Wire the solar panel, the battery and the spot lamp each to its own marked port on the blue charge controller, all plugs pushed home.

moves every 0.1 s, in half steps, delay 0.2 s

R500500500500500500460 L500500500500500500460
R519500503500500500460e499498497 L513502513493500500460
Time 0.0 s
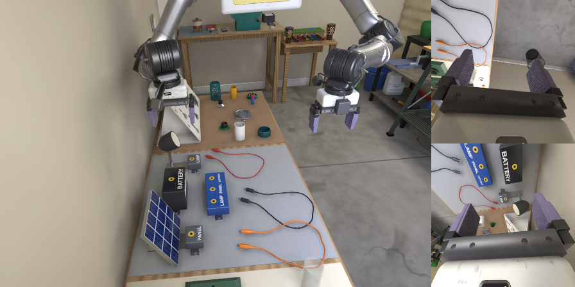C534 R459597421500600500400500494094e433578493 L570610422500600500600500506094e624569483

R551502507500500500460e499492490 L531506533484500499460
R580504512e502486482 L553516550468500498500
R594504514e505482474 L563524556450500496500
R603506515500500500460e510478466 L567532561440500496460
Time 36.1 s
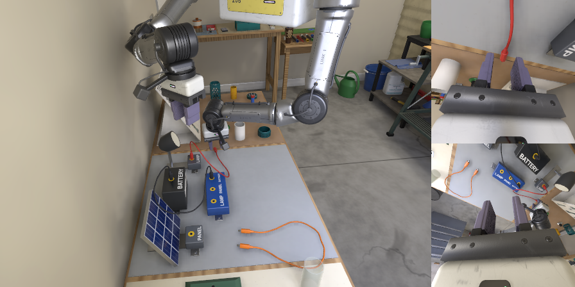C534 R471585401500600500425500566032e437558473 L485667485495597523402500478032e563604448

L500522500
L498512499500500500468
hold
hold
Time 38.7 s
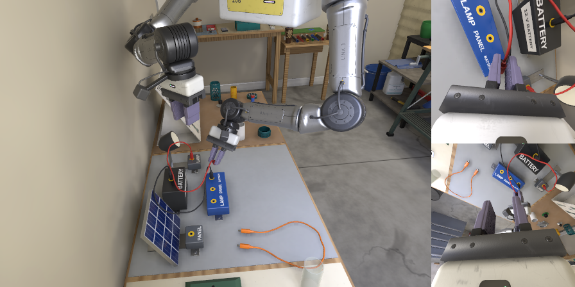C534 R471585401500600500425500566032e437558473 L484645427449571450417476551011e575591410

L496502440446534520500
L495506449448532521500
L497512457451530520500
L498528470465522513500
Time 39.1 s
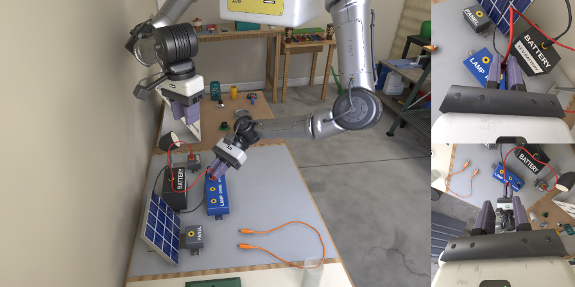C534 R471585401500600500425500566032e437558473 L483645414430544444433488573011e579587406

L499538480481514507500
L498528492
hold
hold
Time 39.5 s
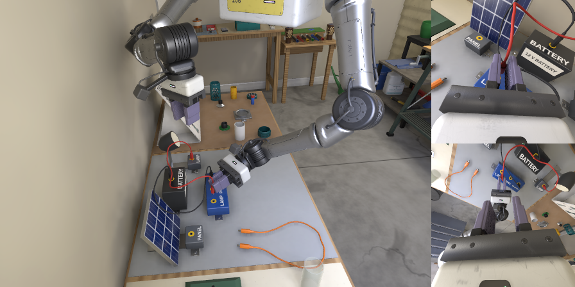C534 R471585401500600500425500566032e437558473 L482651408419525447445500584011e577588407

hold
L499508497502500497500
L499518497506500494500
L498520499506500494500
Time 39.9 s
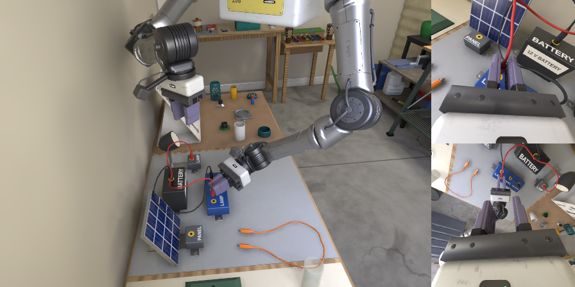C534 R471585401500600500425500566032e437558473 L483653408419526447445500584011e577588407

L499516502
L502514501
L504514501
L506516502
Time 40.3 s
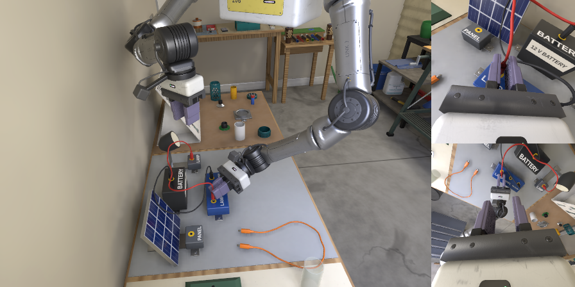C534 R471585401500600500425500566032e437558473 L482656408420529448445499584011e576589408

L508520503
L508522506
L510524507
L511522505
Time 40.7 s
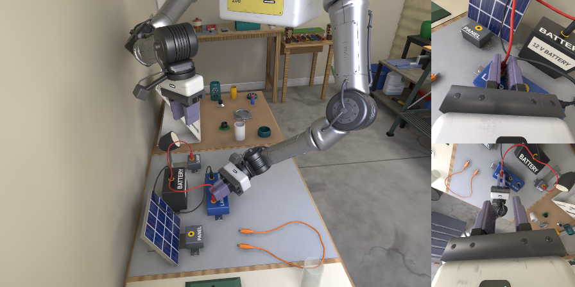C534 R471585401500600500425500566032e437558473 L483658408419527448445499584012e576590409

hold
hold
L505508503e497496493
L502500501e498494489
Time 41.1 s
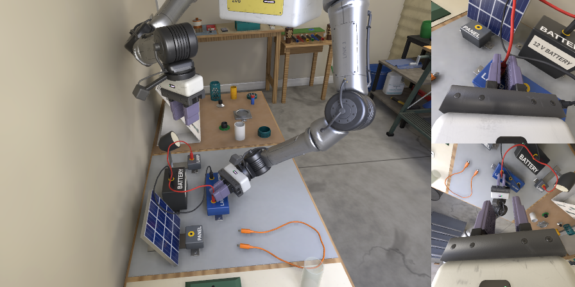C534 R471585401500600500425500566032e437558473 L483658408419526448445499584011e575590410

L500498500
hold
L502496501
hold
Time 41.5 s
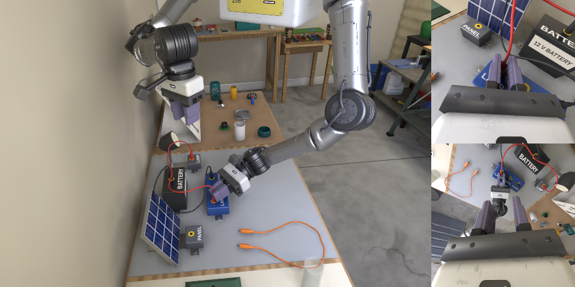C534 R471585401500600500425500566032e437558473 L482658408420529448445499584011e575590408

hold
L502496501500500500514
hold
hold
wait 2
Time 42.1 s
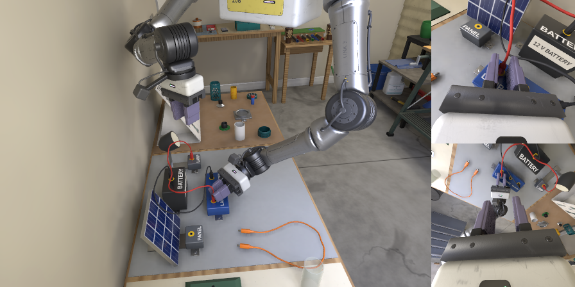C534 R471585401500600500425500566032e437558473 L483658408420529448445499584026e575589408

hold
L526486512500500500507
L551470521502496501500
L567458511514484504500
L563452496529470507500
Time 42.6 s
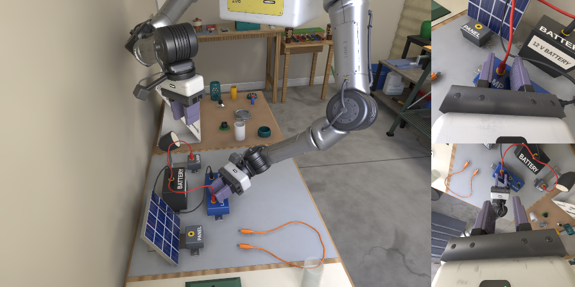C534 R471585401500600500425500566032e437558473 L486656410420530448445499584032e581588407

L550462483541460510500
L536476478546454511500e530492498
L524484475547450512500
L520486473550450511500
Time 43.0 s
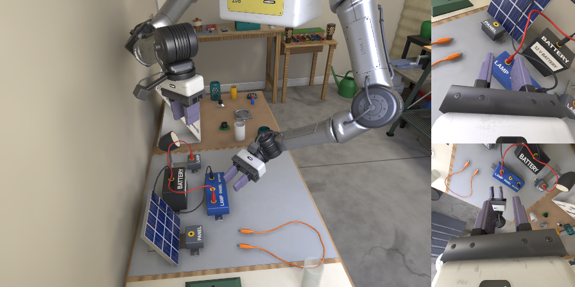C534 R471585401500600500425500566032e437558473 L498647408432539438428478566032e592585406

L520490473550450511500
L518492469548450510500
L517496471548450510500
L515496469548450510500
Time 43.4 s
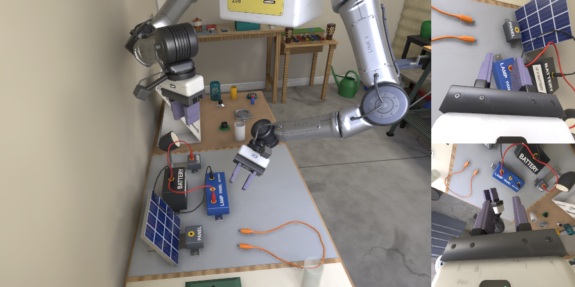C534 R471585401500600500425500566032e437558473 L503645403452558434414454523032e595585406

L513500470548452510500
L513502470548452510500
L512506472548450510500e501490488
L509508472550450511500
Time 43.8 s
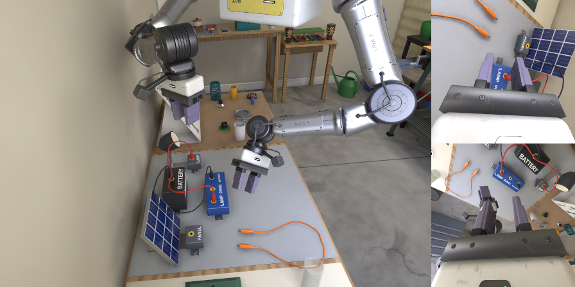C534 R471585401500600500425500566032e437558473 L506644396469577445418449474032e596584405

L506510473550450511500
L507514476548452510500
L504518479548452510500
L503520481550450511500
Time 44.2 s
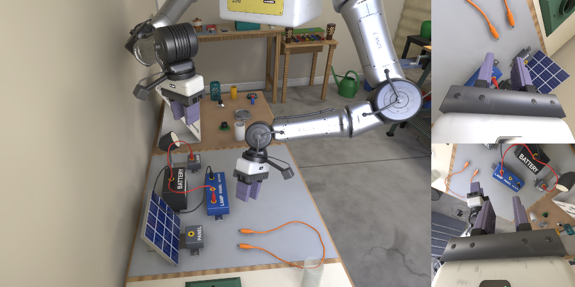C534 R471585401500600500425500566032e437558473 L508647390480593470444464425032e596582404

L503526481550450511500
L503532481546454511500
L502544482532468507500
L502550487518482505500
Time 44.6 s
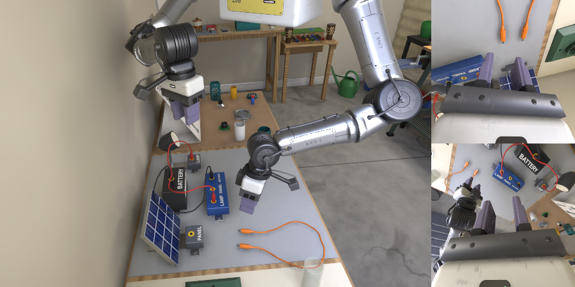C534 R471585401500600500425500566032e437558473 L508652385478597497478492403032e595584405

L500534493508492503500
L502512497
hold
L500500500
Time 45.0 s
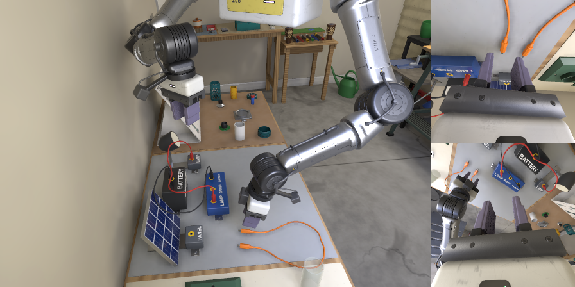C534 R471585401500600500425500566032e437558473 L509659383476597504487500401032e592585406

L500504500500500500494
L499516502
L499530502
L499540502
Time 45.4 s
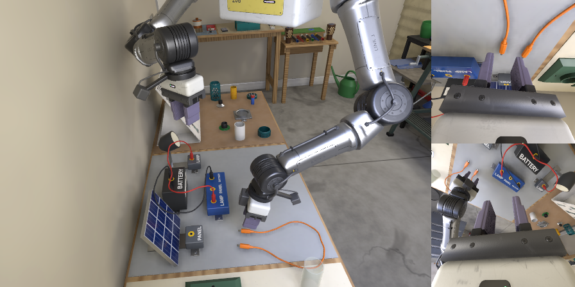C534 R471585401500600500425500566032e437558473 L508660383476597503487500401032e592586406

L500542500
L498538499
L500530500
L500520500
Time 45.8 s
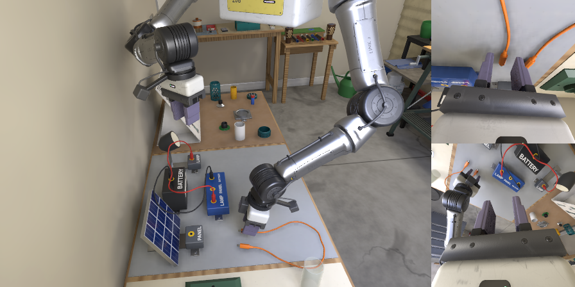C534 R471585401500600500425500566032e437558473 L508669383476597503487500401028e588588409

L502512501
L500506500
L500504500500502500473
hold
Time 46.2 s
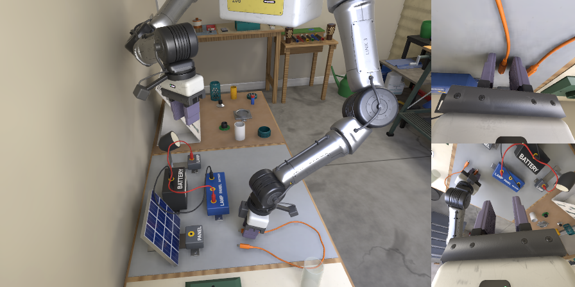C534 R471585401500600500425500566032e437558473 L508672383476597503487500401026e586589409

L500504500500500500500
hold
hold
hold
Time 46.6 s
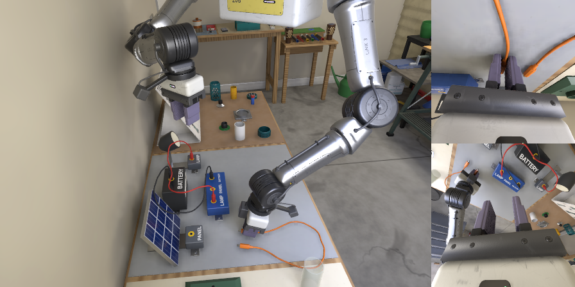C534 R471585401500600500425500566032e437558473 L508672383476597503486500401011e586589409

L497472508502498501500
L492442516508492503500
L483426525521474504500
L476428537535458509500
L474444543544452510500
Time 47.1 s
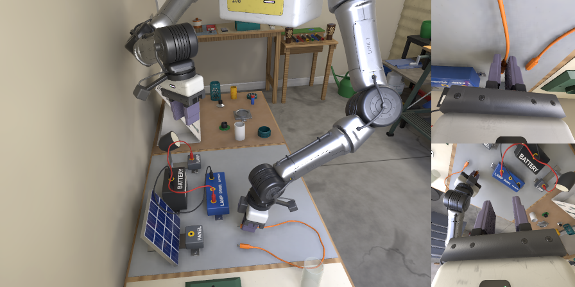C534 R471585401500600500425500566032e437558473 L507664385474597506491504400011e590588408

L475458541548450508500
L471468541549448506500
L472472542548448503500
L474476543549450501500
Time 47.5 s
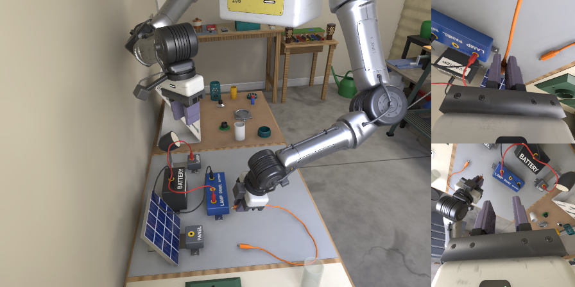C534 R471585401500600500425500566032e437558473 L502652394464590525525535410011e592590412

L474480540550450500500
L474482540552452498500
L475486538551452495500
L476488537552454494500
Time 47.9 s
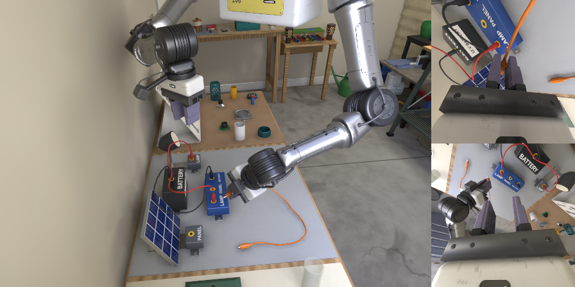C534 R471585401500600500425500566032e437558473 L495647404449575542556566449011e590594419

L476490537554456495500
L477492535555456493500
L477496531554458490500
L480498527555458489500
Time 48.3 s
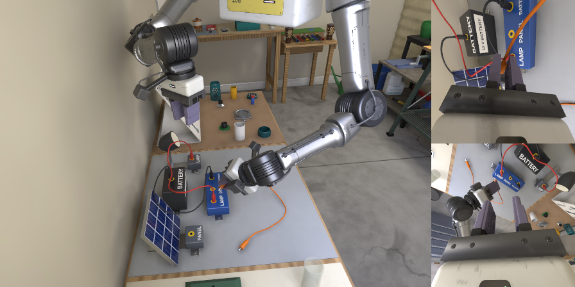C534 R471585401500600500425500566032e437558473 L491645411439562549568573492011e588598428

L481498526555460489500
L485500523558462488500
L484502521558462488500
L485504519558464488500
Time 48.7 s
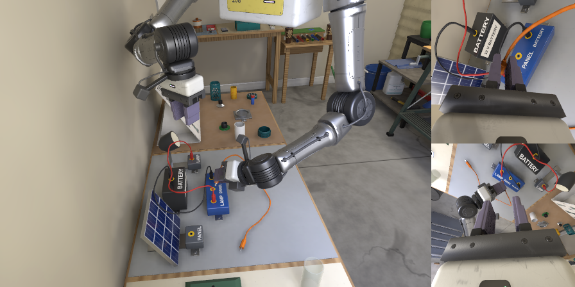C534 R471585401500600500425500566032e437558473 L486644417428547551568560542011e586602437

L487508516558466488500
L487510513559466486500
L490516512557470487500
L492528512542478491500
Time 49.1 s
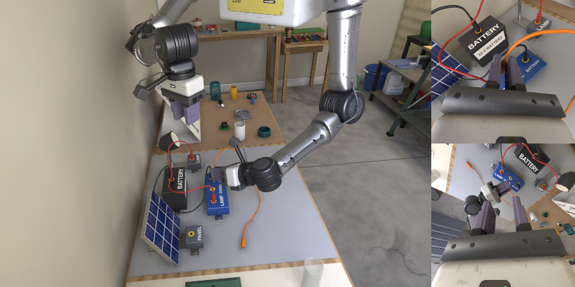C534 R471585401500600500425500566032e437558473 L483645420418532548556527578011e583604445

L494538508525486495500
L496528507
hold
hold
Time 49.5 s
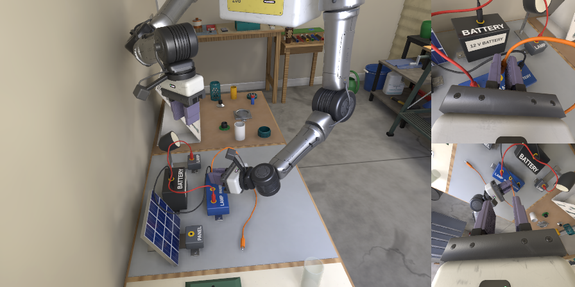C534 R471585401500600500425500566032e437558473 L482652422413524543545500589011e579605449

L501500498
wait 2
L499510497
L499520497
L498522499
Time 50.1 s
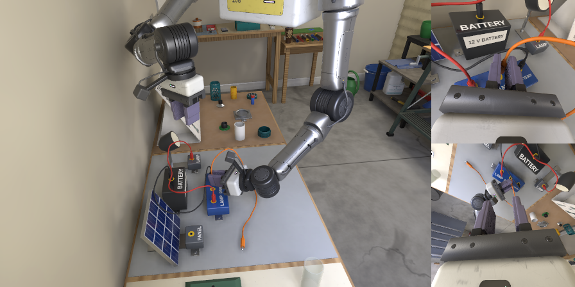C534 R471585401500600500425500566032e437558473 L482652422413524543545501589011e578605448

L500520500
L502518501
L503514502
L507518504501500498500
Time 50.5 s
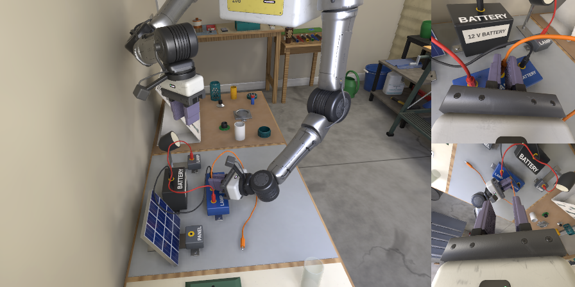C534 R471585401500600500425500566032e437558473 L482657422413524543545501589011e576605448

L508522503
L509526504
L511526505
hold
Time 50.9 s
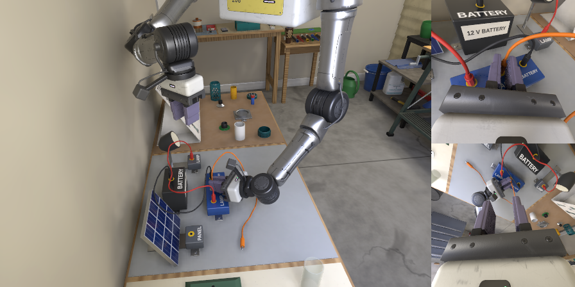C534 R471585401500600500425500566032e437558473 L482659422413522544545500589011e574605447

hold
hold
hold
hold
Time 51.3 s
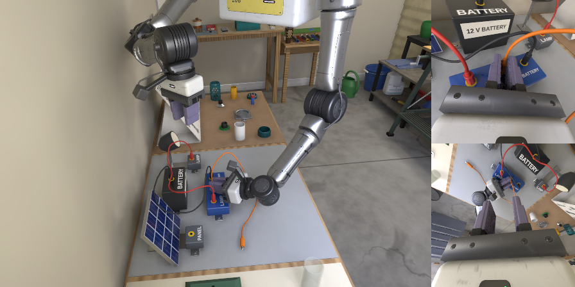C534 R471585401500600500425500566032e437558473 L482659422413521544545501589011e574605447

L506510502
L501502498
L501498498
hold
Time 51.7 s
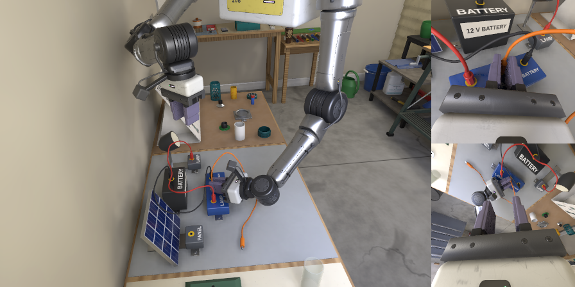C534 R471585401500600500425500566032e437558473 L482659422413523544545500589011e574605447

hold
hold
L501498498500500500514
hold
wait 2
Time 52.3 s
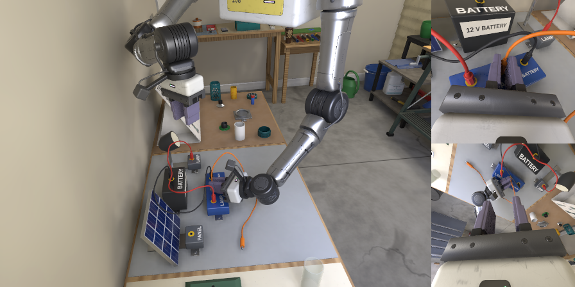C534 R471585401500600500425500566032e437558473 L482659422413524543545500589011e575605447

hold
hold
hold
hold
